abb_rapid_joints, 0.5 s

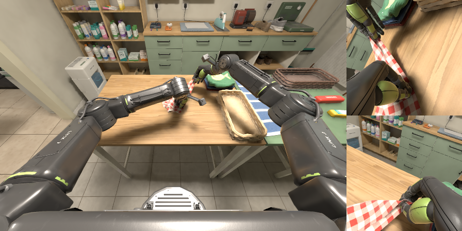R joints 79 28 -73 56 84 -48 23, 700 -132 80, 1 42 -91, 99 14 7, 0, tips 15 53 120, 21 59 126, 4 55 125, -12 51 122, -27 52 109. L joints 73 9 -78 83 40 -78 42, 557 -47 16, 6 19 -98, -89 45 3, 0, tips 14 -45 125, 21 -50 126, 3 -49 126, -12 -47 122, -28 -49 110. Torso joints 317. Base. Head 0 50. Camera 100 -1 481, 64 0 -77, 0 -100 0
T_ROB_R: MoveAbsJ [79.4,28.3,-73.1,56.4,84.2,-47.9,22.6], vmax, fine, tool0;
T_ROB_R: g_MoveTo 0.0;
T_ROB_R: Set_thumb [15.0,52.9,119.6];
T_ROB_R: Set_index [20.9,59.1,126.0];
T_ROB_R: Set_middle [3.6,55.1,124.8];
T_ROB_R: Set_ring [-12.3,50.5,121.8];
T_ROB_R: Set_little [-27.5,52.4,109.0];
T_ROB_L: MoveAbsJ [73.1,8.5,-78.2,82.6,40.0,-78.0,42.3], vmax, fine, tool0;
T_ROB_L: g_MoveTo 0.0;
T_ROB_L: Set_thumb [13.5,-45.0,125.0];
T_ROB_L: Set_index [21.4,-50.4,125.7];
T_ROB_L: Set_middle [3.3,-48.5,125.9];
T_ROB_L: Set_ring [-12.5,-46.5,122.0];
T_ROB_L: Set_little [-28.0,-49.3,109.5];
Set_torso [317.2];
Set_base [0.0,0.0,0.0];
Set_head [-0.1,50.0];

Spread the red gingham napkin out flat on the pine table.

T_ROB_R: MoveAbsJ [79.5,28.4,-73.1,56.6,84.1,-48.0,22.8], vmax, fine, tool0;
T_ROB_R: Set_thumb [19.1,71.7,108.4];
T_ROB_R: Set_index [19.7,38.1,117.0];
T_ROB_R: Set_middle [4.6,47.6,121.1];
T_ROB_R: Set_little [-27.4,52.3,109.0];
T_ROB_L: MoveAbsJ [75.1,8.7,-78.6,83.1,42.2,-78.9,42.5], vmax, fine, tool0;
T_ROB_L: Set_thumb [19.7,-83.2,104.5];
T_ROB_L: Set_index [18.9,-31.4,115.6];
T_ROB_L: Set_middle [4.6,-37.8,119.2];
T_ROB_L: Set_little [-27.9,-49.3,109.5];
Set_torso [316.0];
Set_base [-0.1,0.2,0.0];
